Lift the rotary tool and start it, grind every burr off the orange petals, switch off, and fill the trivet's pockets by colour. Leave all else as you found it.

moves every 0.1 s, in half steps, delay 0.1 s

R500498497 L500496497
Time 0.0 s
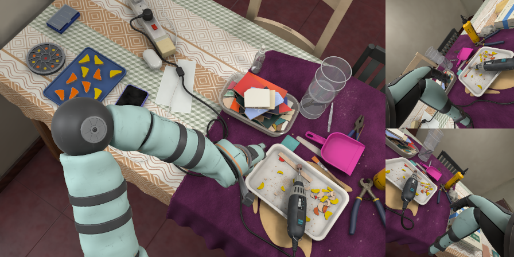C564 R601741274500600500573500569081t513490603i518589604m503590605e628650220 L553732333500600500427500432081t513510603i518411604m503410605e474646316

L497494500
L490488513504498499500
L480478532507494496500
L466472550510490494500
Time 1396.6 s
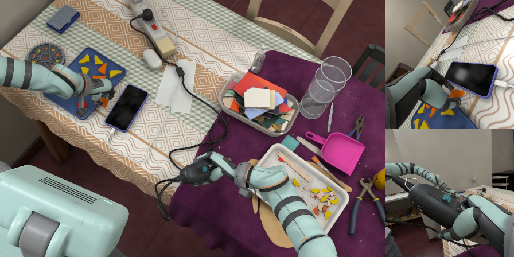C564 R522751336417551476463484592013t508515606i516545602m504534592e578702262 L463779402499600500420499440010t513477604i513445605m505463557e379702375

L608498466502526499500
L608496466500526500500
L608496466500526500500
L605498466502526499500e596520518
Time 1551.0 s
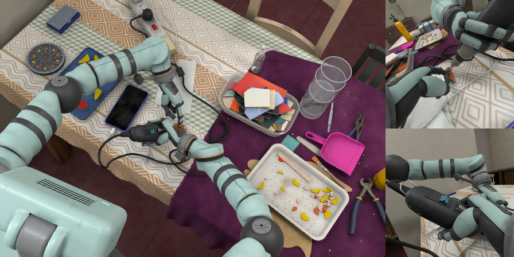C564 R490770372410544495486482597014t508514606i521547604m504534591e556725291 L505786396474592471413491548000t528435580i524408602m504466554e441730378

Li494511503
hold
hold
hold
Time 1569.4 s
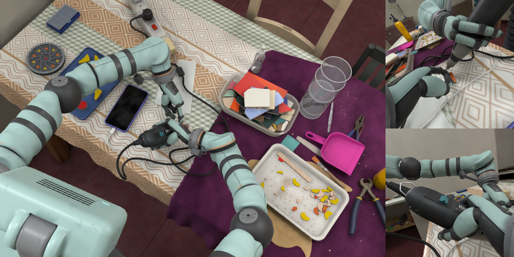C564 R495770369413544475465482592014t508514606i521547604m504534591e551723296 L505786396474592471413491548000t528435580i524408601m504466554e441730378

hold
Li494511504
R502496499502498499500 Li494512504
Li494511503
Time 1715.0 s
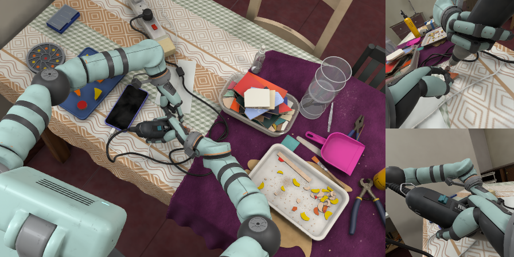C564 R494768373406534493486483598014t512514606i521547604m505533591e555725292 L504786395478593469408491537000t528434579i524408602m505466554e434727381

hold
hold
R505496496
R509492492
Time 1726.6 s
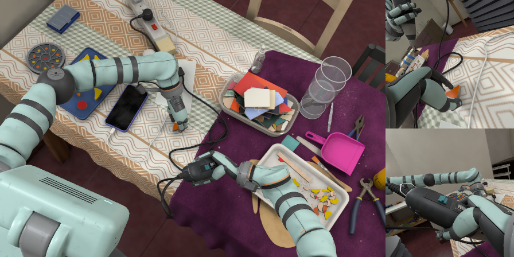C564 R522750336412537470464492593014t511514606i521547604m505533591e576700266 L513787388500600500445500584015t513480605i513441606m505464562e437726381

hold
Lt500494500i500506500
hold
Lt500494500i500507500
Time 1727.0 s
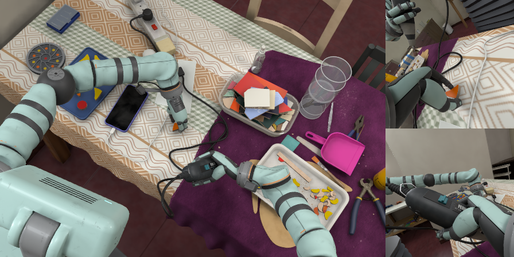C564 R522750336412537470464492593014t511514606i521547604m505533591e576700266 L513787388500600500445500584014t513479605i513442606m505464562e437726381

Lt500499499i500503499
L499498498t500495499i500507498m500500498
Lm500500497
Lt500493499
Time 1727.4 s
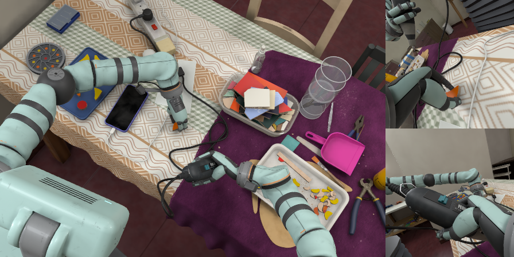C564 R522750336412537470464492593014t511514606i521547604m505533591e576700266 L513787388500600500445500584010t513477605i513446606m505464562e437726381

Lm500500497
hold
hold
Lm500500498
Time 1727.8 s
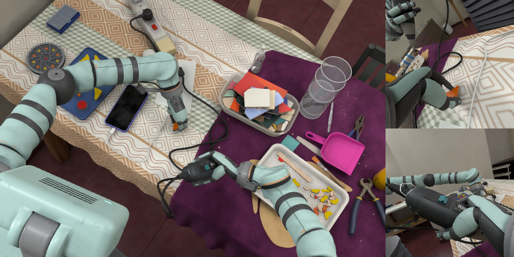C564 R522750336412537470464492593014t511514606i521547604m505533591e576700266 L513787388500600500445500584010t513477605i513446606m505463558e438726381

hold
hold
hold
L497486497
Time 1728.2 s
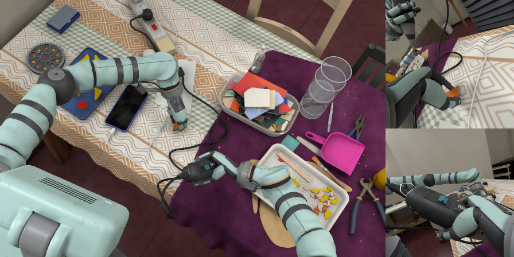C564 R522750336412537470464492593014t511514606i521547604m505533591e576700266 L513787388500600500445500584010t513477605i513446606m505463557e438726381

L497476497
L497464497
L497458497t500495499
L497470497
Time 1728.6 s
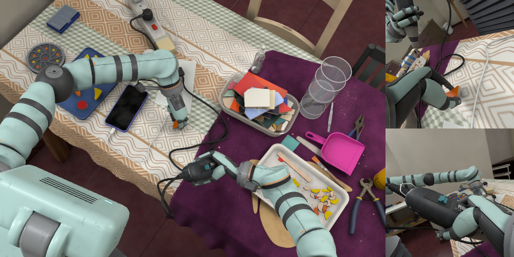C564 R522750336412537470464492593014t511514606i521547604m505533591e576700266 L513782388500600500445500584010t513477605i513446606m505463557e436723382

hold
Li501505499
L499496498
hold
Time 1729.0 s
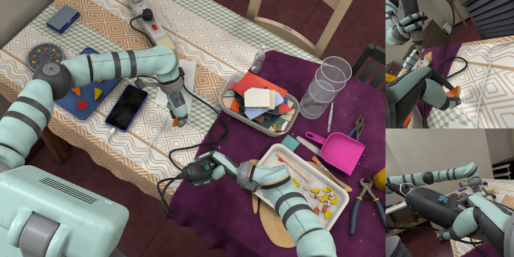C564 R522750336412537470464492593014t511514606i521547604m505533591e576700266 L513780388500600500445500584010t513477605i513446606m505463557e436722382

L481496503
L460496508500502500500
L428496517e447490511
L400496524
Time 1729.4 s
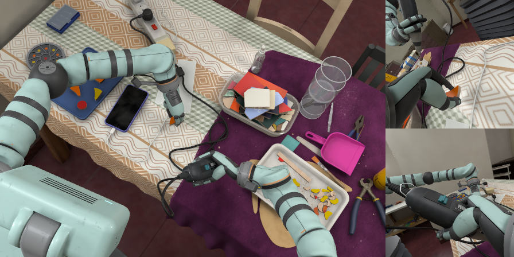C564 R523750336412537470464492593014t511514606i521547604m505533591e576700266 L507780390500600500446500584010t512477605i513446606m505463557e428721384

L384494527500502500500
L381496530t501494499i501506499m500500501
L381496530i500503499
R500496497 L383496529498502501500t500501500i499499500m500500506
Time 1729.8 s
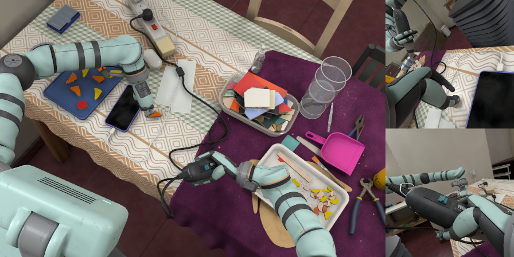C564 R522750336412537470464492593014t511514606i521547604m505533591e576700266 L486779396501600501446500584003t513472604i514450605m505463557e412719385

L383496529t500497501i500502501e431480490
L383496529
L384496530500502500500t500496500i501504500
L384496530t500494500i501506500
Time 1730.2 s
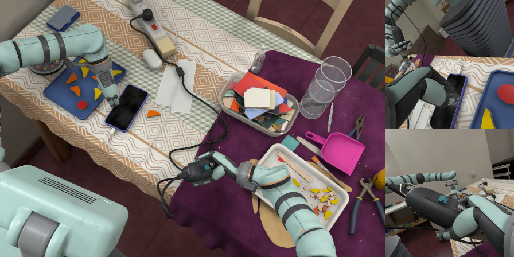C564 R522750336412537470464492593014t511514606i521547604m505533591e576700266 L460779403501600500447500585000t513470605i513452606m505464562e394714382

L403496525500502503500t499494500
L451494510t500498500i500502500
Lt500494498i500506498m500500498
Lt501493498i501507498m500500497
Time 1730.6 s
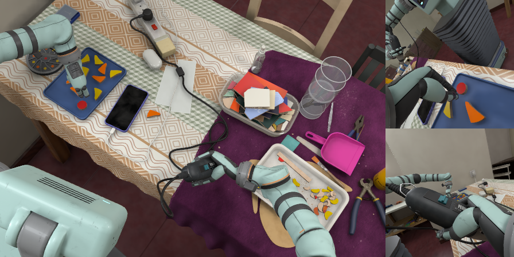C564 R522750336412537470464492593014t511514606i521547604m505533591e576700266 L441779408500600500448500585000t513466605i514456606m505463562e385712379

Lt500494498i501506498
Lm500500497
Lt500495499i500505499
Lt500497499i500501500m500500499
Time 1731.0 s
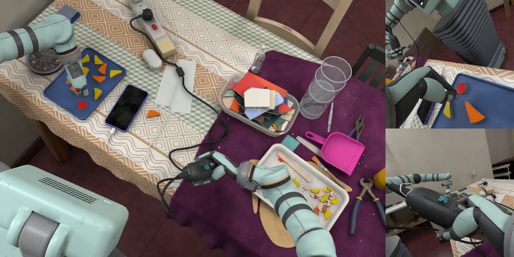C564 R522750336412537470464492593014t511514606i521547604m505533591e576700266 L441779408500600500448500586000t512466605i514458605m505463559e385712379

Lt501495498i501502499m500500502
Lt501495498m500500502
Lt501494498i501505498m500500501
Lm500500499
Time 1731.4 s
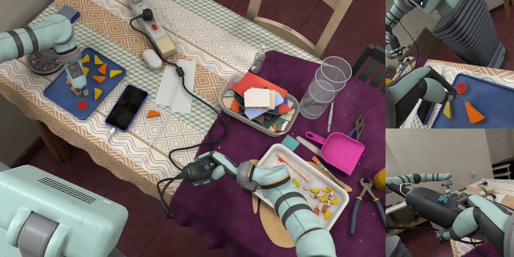C564 R522750336412537470464492593014t511514606i521547604m505533591e576700266 L441779408500600500448500586000t512465605i515456605m505463560e385712379

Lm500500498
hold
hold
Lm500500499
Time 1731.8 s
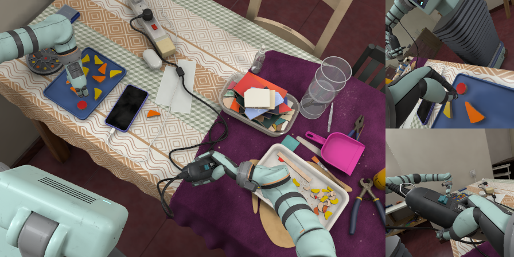C564 R522750336412537470464492593014t511514606i521547604m505533591e576700266 L441779408500600500448500586000t512465605i514456605m505463558e385712379

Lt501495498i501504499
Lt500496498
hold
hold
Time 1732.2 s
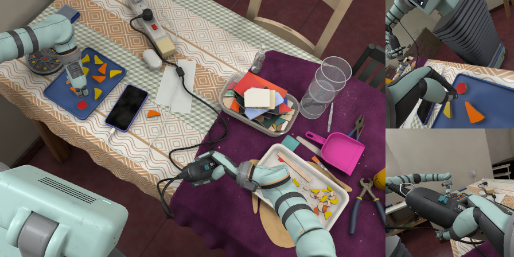C564 R522750336412537470464492593014t511514606i521547604m505533591e576700266 L441779408500600500448500586000t513465604i515456606m505463557e385712379

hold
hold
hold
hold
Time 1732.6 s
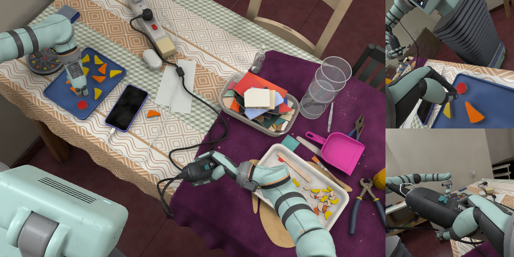C564 R522750336412537470464492593014t511514606i521547604m505533591e576700266 L441779408500600500448500586000t512465604i515457606m505463557e385712379

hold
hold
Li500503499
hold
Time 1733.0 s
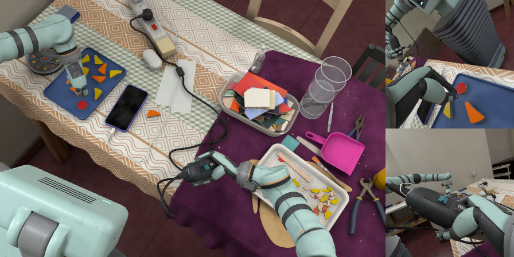C564 R522750336412537470464492593014t511514606i521547604m505533591e576700266 L441779408500600500448500586000t512465604i515457606m505463557e385712379

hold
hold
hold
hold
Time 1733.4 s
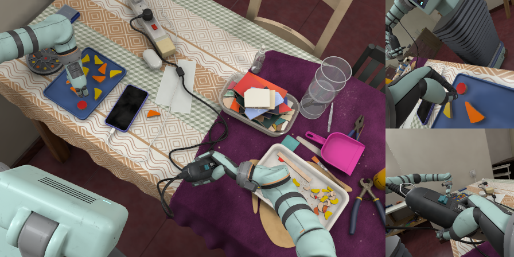C564 R522750336412537470464492593014t511514606i521547604m505533591e576700266 L441779408500600500448500586000t512465604i515456606m505463557e385712379

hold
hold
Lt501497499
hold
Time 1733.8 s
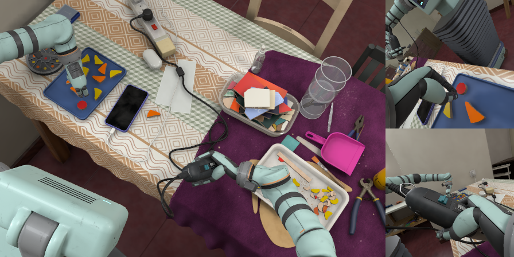C564 R522750336412537470464492593014t511514606i521547604m505533591e576700266 L441779408500600500448500586000t512465604i515456606m505463557e385712379

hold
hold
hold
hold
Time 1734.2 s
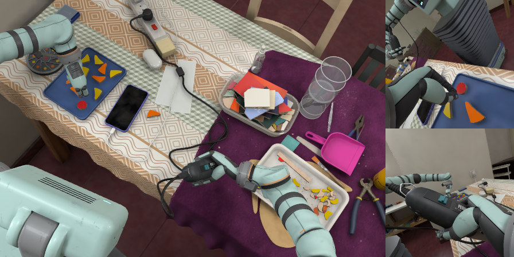C564 R522750336412537470464492593014t511514606i521547604m505533591e576700266 L441779408500600500448500586000t513465604i515456606m505463557e385712379

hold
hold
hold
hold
